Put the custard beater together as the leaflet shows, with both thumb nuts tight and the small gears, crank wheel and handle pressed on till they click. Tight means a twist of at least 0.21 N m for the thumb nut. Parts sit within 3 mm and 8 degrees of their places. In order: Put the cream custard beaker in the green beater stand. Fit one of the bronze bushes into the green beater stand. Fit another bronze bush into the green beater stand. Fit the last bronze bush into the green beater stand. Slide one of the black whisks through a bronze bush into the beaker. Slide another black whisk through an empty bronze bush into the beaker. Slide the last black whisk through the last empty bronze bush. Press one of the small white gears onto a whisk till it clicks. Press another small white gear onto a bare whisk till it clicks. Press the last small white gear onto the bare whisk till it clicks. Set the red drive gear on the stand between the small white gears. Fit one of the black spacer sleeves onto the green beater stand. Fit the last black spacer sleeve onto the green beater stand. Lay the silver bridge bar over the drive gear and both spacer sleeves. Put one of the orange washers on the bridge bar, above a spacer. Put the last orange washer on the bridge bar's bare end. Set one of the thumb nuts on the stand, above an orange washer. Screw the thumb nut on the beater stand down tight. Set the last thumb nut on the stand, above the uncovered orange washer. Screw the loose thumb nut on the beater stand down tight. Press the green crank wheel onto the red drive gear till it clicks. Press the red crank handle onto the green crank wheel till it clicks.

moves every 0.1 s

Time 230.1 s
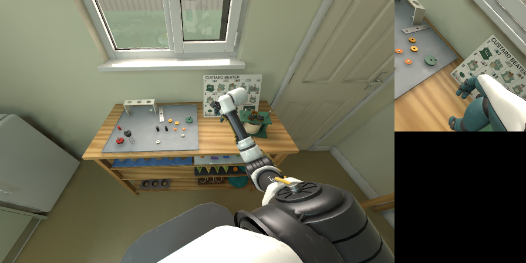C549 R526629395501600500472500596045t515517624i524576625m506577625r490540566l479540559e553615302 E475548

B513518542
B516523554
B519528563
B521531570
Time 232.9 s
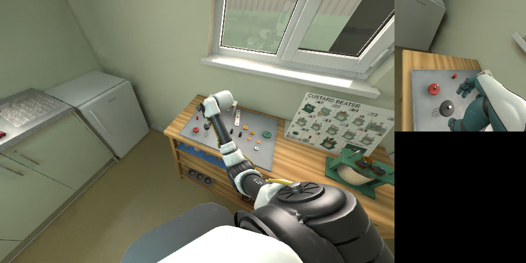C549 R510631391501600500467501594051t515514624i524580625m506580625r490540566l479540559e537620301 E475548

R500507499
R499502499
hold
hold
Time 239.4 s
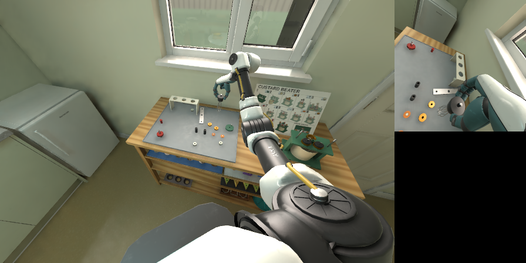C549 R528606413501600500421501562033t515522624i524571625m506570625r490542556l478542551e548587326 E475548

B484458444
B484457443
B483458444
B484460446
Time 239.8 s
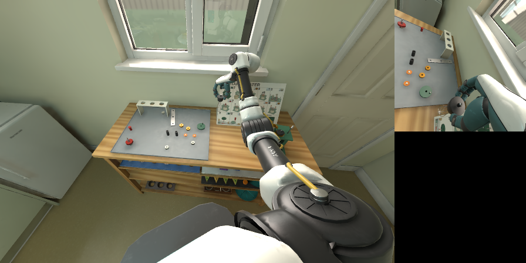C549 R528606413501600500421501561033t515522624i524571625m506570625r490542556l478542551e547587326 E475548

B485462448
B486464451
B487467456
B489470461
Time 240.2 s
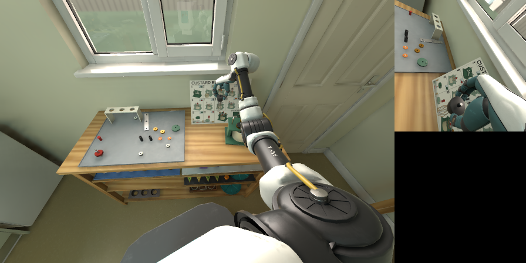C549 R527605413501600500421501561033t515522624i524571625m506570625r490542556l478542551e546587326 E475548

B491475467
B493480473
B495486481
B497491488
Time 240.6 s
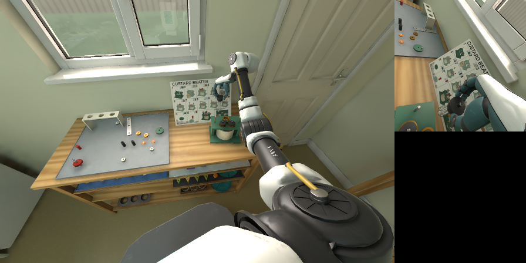C549 R527606413500600500421500562033t515522624i524571625m506570625r490542556l478542551e546587326 E475548

hold
hold
hold
hold
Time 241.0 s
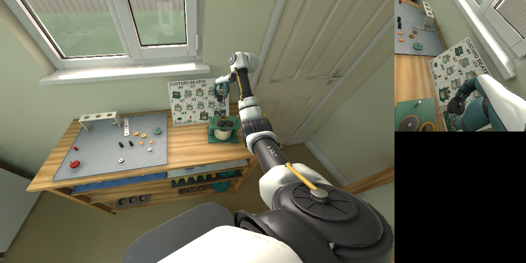C549 R527605413501600500421501561033t515522624i524571625m506570625r490542556l478542551e547587327 E475548

hold
hold
hold
Ri500493499r500501499
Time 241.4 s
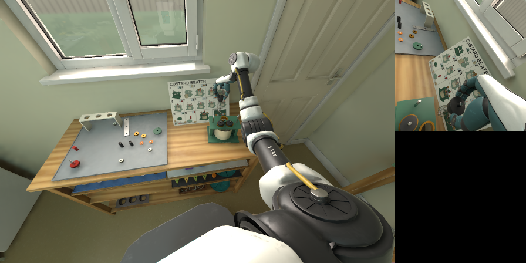C549 R528606413501600500421501562033t515522624i524571625m506570625r490542556l478542551e547587327 E475548

hold
hold
hold
R508501491500496499500
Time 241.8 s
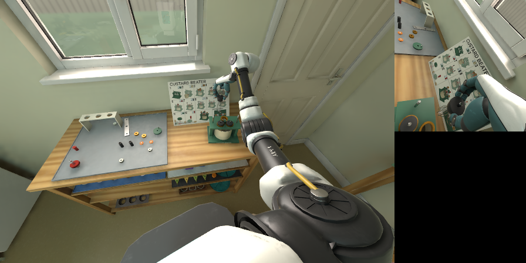C549 R528606413501600500421501561033t515522624i525571626m506570625r490543556l478542551e547587327 E475548

R517505485500492499500
R523509481500489500500
R521511481500489501500
R513513487500492500500
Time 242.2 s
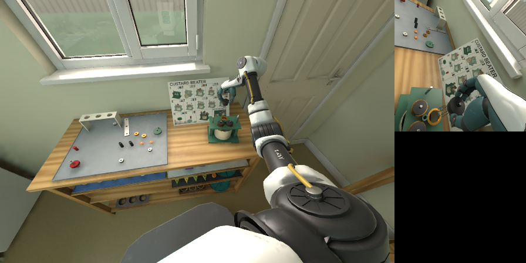C549 R536610407501600500414501550033t515522624i525571626m506570625r490543556l478542551e557590323 E475548

R504513494500496500500
R499507498
hold
hold
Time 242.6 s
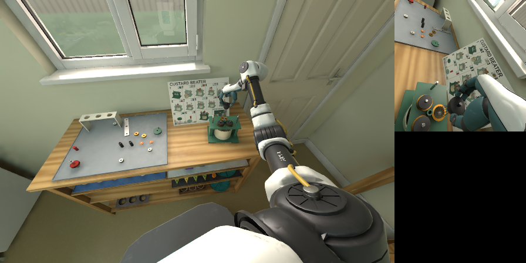C549 R537614406501600500412501547033t515522624i525571626m506570625r490543556l478542551e558591321 E475548

R500498498
hold
hold
hold
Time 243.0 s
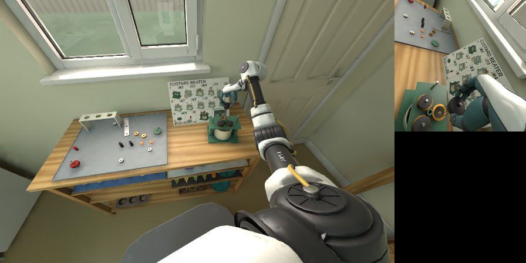C549 R537614406501600500412501547033t515522624i525571626m506570625r490543556l478542551e558591321 E475548

R499502499
R498506499500500499500
R499511499
R499514498
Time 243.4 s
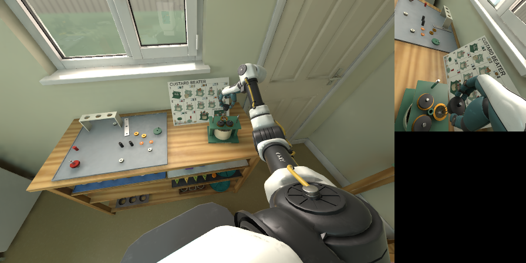C549 R537618406502600500412502547033t515522624i525571626m506570625r490543556l478542551e557592321 E475548

R499518498
R499521498
R499521498501500500500
R499521498
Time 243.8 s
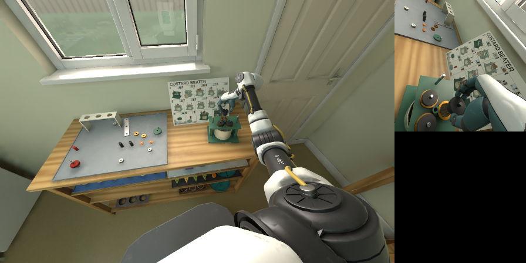C549 R537627406502600500412502547033t515522624i525571626m506570625r490543556l478542551e557595319 E475548

R499517498
R500516498
R500514498
R500512499
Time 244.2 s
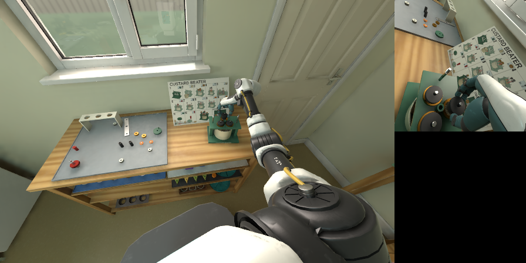C549 R537634406502600501412501547033t515522624i525571626m506570625r490543556l478542551e557597318 E475548

R499509499
R499507498
R499505498
R500503498
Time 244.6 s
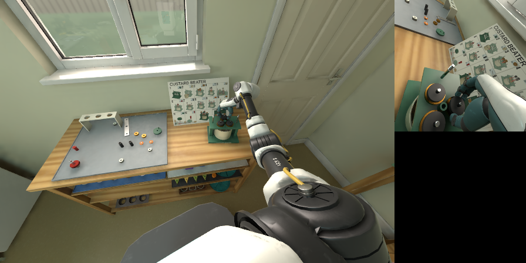C549 R537638406502600501412501547033t515522625i525571626m506570625r490543556l478542551e556598318 E475548

R500501498
hold
hold
Rt501508499i499496500m500496499
Rt500501500i500500501m500500501
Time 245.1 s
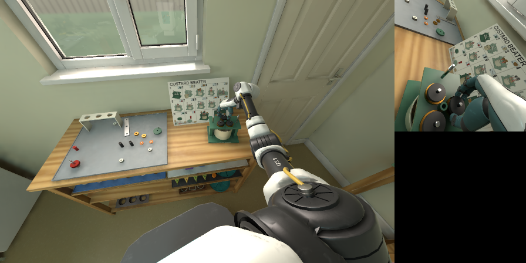C549 R537638406502600501412501547033t516522625i525571626m506570625r490543556l478542551e556598318 E475548

Rt500498500i500502500m500502500
Rt500496500i500504499m500505500
Rt500495500i500506499m500507500r500499502l500499501
Rm500508501r500498506l501497503
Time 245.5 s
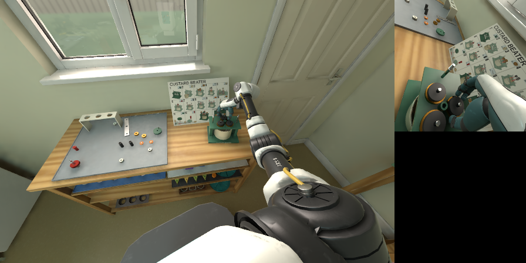C549 R537638406502600501412501547041t516518625i525575625m506574625r490542556l478541551e556598318 E475548

Rt499499500i499502500m500504501r500499504l500498505
Rr500499503
R499493498m500499500r500499505l500500502
R499485499501500499500l501500502
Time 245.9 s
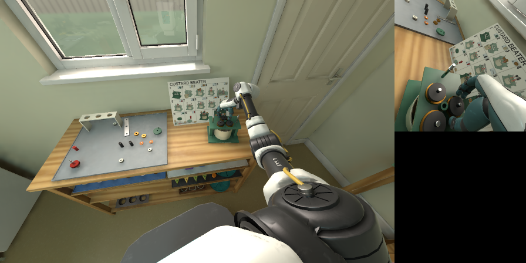C549 R537638406502600501412501547046t515517625i524577625m506578626r490540562l478539556e556599317 E475548

R498474499501501499500r500500504
R497465497501503500500l501500502
R490462492500506500500r500500501l500500502
R478465483500508500500
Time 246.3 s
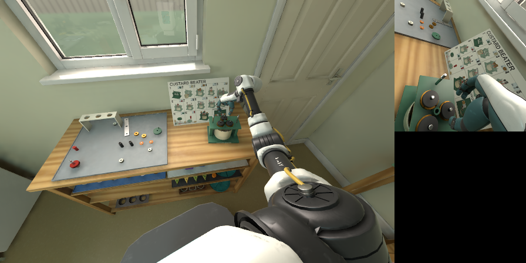C549 R535626405503600502414501551045t515517625i524577625m506577626r490540566l479539558e558598317 E475548

R466475475500509500500l500500502
R459486470500509501500
R459498470499509501500
R463509473499508500500
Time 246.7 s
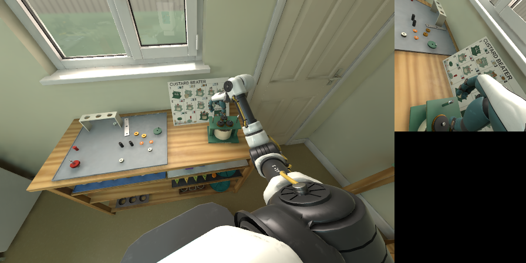C549 R520620394502600501422501562045t515517625i524577625m506577626r490540566l478539560e556607311 E475548

R473518480500507500500
R485524489500506500500
R495520495
R499509498500501500500
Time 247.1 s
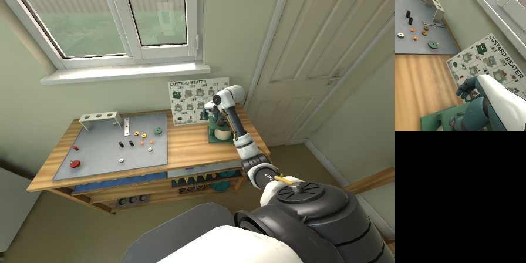C549 R513629389502600501427501568045t515517625i524577625m506577626r490540566l478539560e551614305 E475548

R500502499
hold
hold
hold
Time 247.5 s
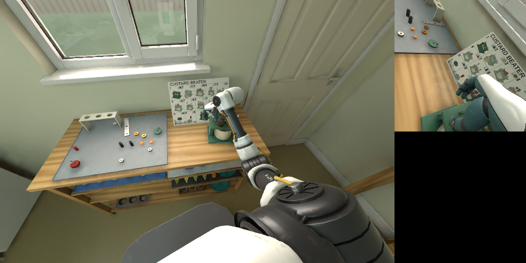C549 R513630389502600501427501568045t515517625i524577625m506577626r490540566l478539560e550615304 E475548

B500507502
B499519506
B498532510
B498544514
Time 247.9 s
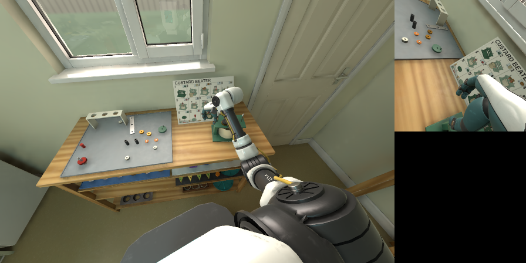C549 R511630388502600500427501568045t515517625i524577625m506577626r490540566l478539560e549615304 E475548

B497553517
B497557519
B497559519
R504499500 B497557518
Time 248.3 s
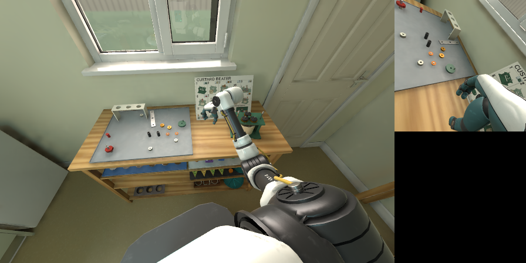C549 R513629389503600501427501568045t515517625i524577625m506577626r490540566l478539560e554615306 E475548

B497552517
B497543514
B498532510
B499519506
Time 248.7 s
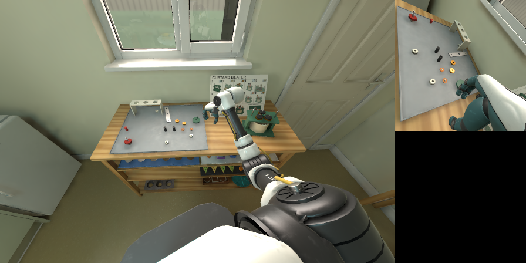C549 R514629390503600501427501568045t515517625i524577625m506577626r490540566l478539560e554614306 E475548

hold
hold
hold
hold
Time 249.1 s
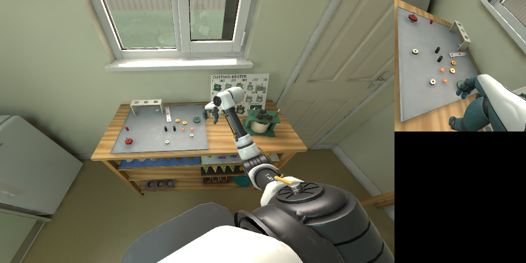C549 R513630389502600500427501568045t515517625i524577625m506577626r490540566l478539560e550614304 E475548

hold
hold
hold
hold
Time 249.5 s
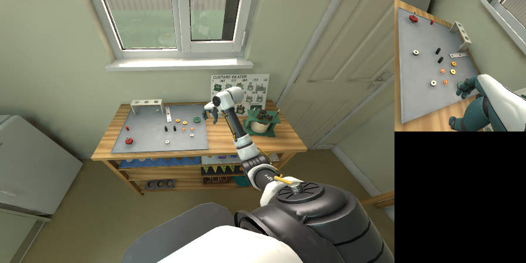C549 R513629389503600501427501568045t515517625i524577625m506577626r490540566l478539560e551615305 E475548

hold
R493506500500500499500t500506500i500495500m500494500
R484513500
R474519501500501499500t500506500i500495500m500494500
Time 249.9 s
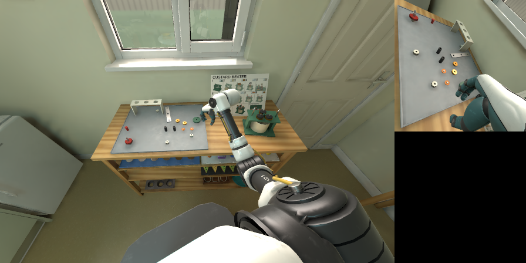C549 R509633390503600501427502568036t515521625i524572625m506572626r490540566l478539560e546616304 E475548

R470522502500502500500t500502499i500499500m500499499
R467527502500502501500t501507499i500497500m500496499r500500499l500500499
R466528502501502501500t500503499i500498499m500498499r500501500
R467527502501502500500t501507498i500496499m500496499r500500498l501500498
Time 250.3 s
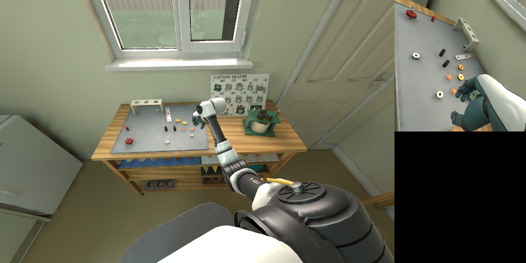C549 R495645391502600500429501571027t515527624i524569625m506569625r490540565l478539559e532619302 E475548

R469525502500502500500t500498500i500499500m500501500r500500501l501500500
R477522501m500501501
R484520500501501501500i500501501l500500501
R491517499501501501500
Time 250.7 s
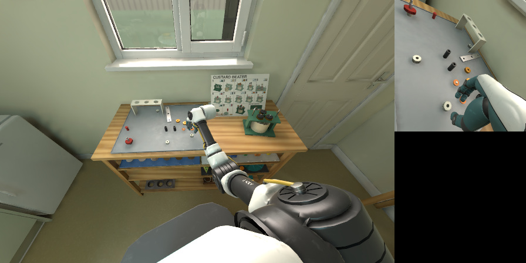C549 R487655392502600500430501572029t515525624i524569625m506569625r490540566l479539559e523619300 E475548

R496513499
R499507499
R500501499
hold
hold
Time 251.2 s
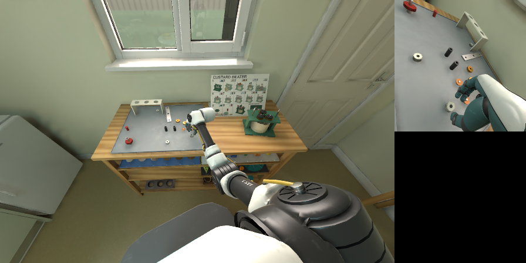C549 R486658392501600500431501572029t515525624i524569626m506569625r490540566l479539559e522620299 E475548

hold
hold
R501498499
hold
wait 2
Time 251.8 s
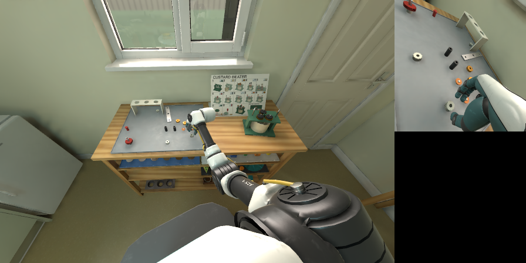C549 R487658392501600500431501572029t515525624i524569626m506569625r490540566l479539559e522620299 E475548

R498505499
R498512500
R498515500
R499513499
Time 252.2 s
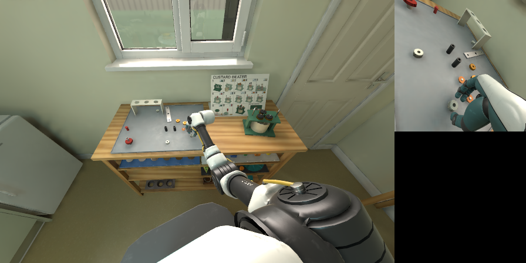C549 R486663392501600500431501572029t515525624i524569626m506569625r490540566l479539559e522620299 E475548

R499511499
R499508498
R499503499
hold
hold
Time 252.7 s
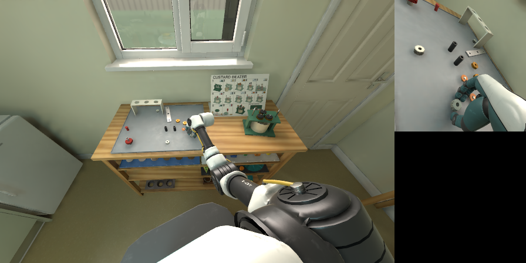C549 R486666393501600500431501572029t515525624i524569626m506569625r490540566l479539559e522620299 E475548

Rt500504501i500495500m500495500
hold
Rt500504500i500494500m500495500
Rt500505500i500494500m500495500
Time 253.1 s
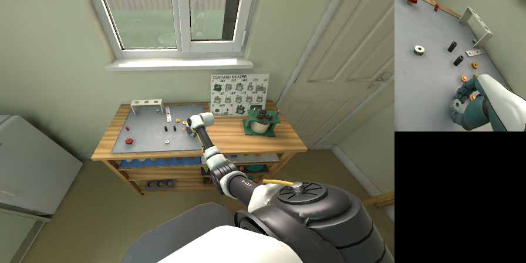C549 R486666393501600500431500572020t515529625i524564626m506564625r490540566l479539559e522620299 E475548

Rt500505500i500494500m500495500
Rt500504500i500493500m500495500
Rt500500499i500498500m500495500
Ri500499499m500495500
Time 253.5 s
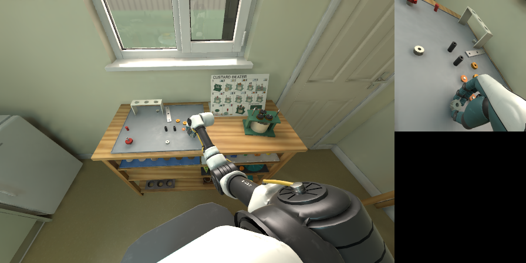C549 R486666393501600500431500572015t515530625i524562627m506558626r490540566l479539559e522620299 E475548

Rm500494500
Rt500502500i499495499m500499500
Rt500509498i499493498m500498498r500500499l500500499
Rt501516496i498491498m499496497r500500497l501500497
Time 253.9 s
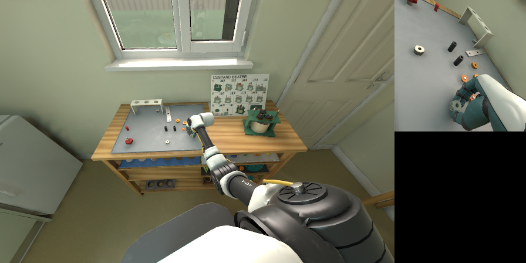C549 R486666393501600500431500572013t515530624i524560626m506556625r490540566l479539559e522620299 E475548

Rt502520494i498490497m499493496
Rr500500497
Ri498489497r500500497l501500497
Ri498489496
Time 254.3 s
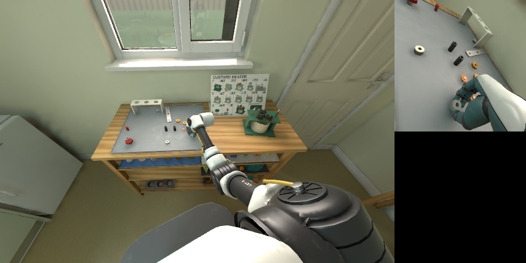C549 R486666393501600500431500572011t514531624i524560626m506555625r490540562l479539555e522620299 E475548

R500500498r500500497
Rr500500497l500500498
R501495499500500499500
R502486500
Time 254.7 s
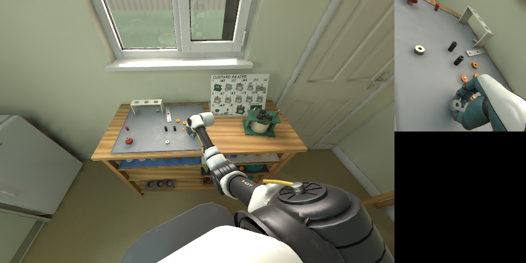C549 R486665392502600500431501572011t514531624i524560626m506555625r490540559l479539553e522620299 E475548

R509477500500503499500r500501498l500501499
R521474498501508499500
R535477495500513500500
R546480494500516500500r499501499l500501499
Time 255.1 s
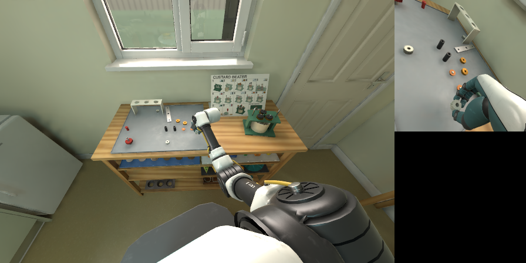C549 R497656392502600500441501581011t514531624i524560626m506555624r491541557l479540552e528622298 E475548

R552483494500517500500
R553484495500518500500
R554484497500518500500r500502499l500501499
R552483500500517500500
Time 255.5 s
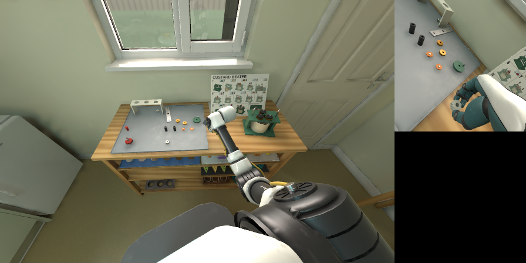C549 R519650391502600500463501593011t514531624i524560626m506555624r490542556l478541551e545623294 E475548

R552483501500517500500
R553483502500518500500
R554484503500518499500
R553483504500518499500
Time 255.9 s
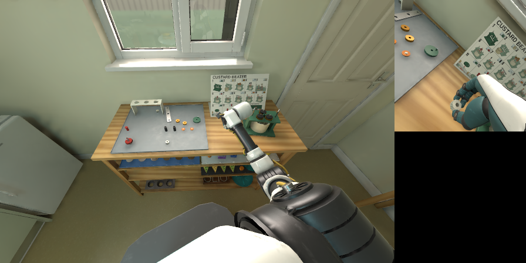C549 R542644392502600499488501599011t514531624i524560626m506555624r490543556l478542551e563618294 E475548

R552483505500518500500m500495498
R553483506500518500500
R553483507500517500500
R552483508500517499500
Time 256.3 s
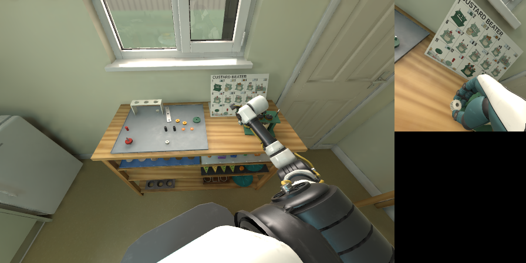C549 R564638395501600499514501599011t514531624i524560626m506555625r490543556l478542551e579607294 E475548

R552483509500518499500
R551483510500518500500
R553483511500518500500
R552483513500518500500
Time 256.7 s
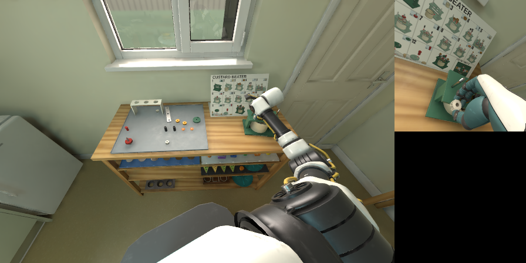C549 R586632400500600498539502592011t514531624i524560626m506555625r490543556l478542551e586598298 E475548

R549484514501517499500
R547484515501516499500
R541488514500515499500
R534492511500513499500
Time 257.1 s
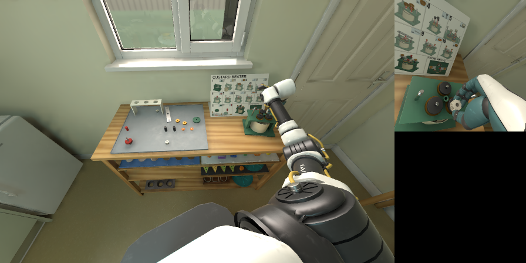C549 R605626406500600498559502581011t514531624i524560626m506555625r490543556l478542551e581593306 E475548

R522500507500509499500
R510508503500505499500
R501511500500502499500
hold
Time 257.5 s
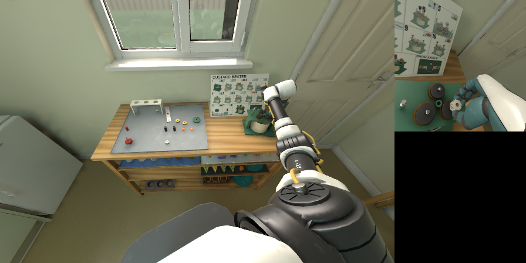C549 R610630408500600498564502576011t514531624i524560626m506555625r490543556l478542551e576592311 E475548

hold
hold
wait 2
R498498498
hold
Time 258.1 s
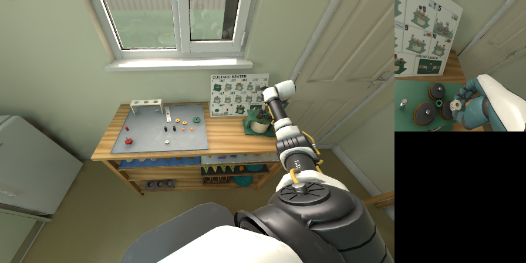C549 R609630408500600498564501576011t514531624i524560626m506555625r490543556l478542551e576592311 E475548

hold
hold
R499499497502500500500
R500500496503500501500
R501502496504500501500
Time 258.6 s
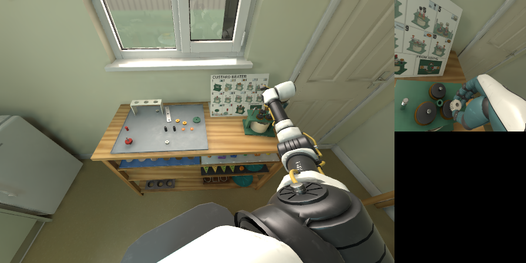C549 R609630408500600500564500576011t514531624i524560626m506555625r490543556l478542551e578593309 E475548

R501502497504500501500
R500503497t504518494i498488496m500496498
R499503498
R499504498
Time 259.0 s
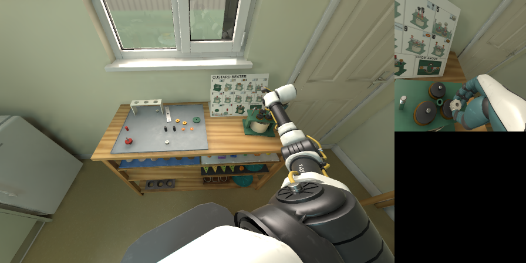C549 R610632408499600504564498576011t515532624i524560626m506555625r490543556l478542551e580594307 E475548

R499504498
R499504498
R499504499
R499504499
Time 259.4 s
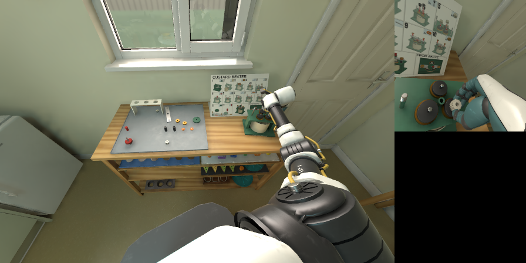C549 R610635407499600503564498576010t515532624i524560626m506555625r490543556l478542551e579595307 E475548

R499503498
R499503498
R499503498
R499503498
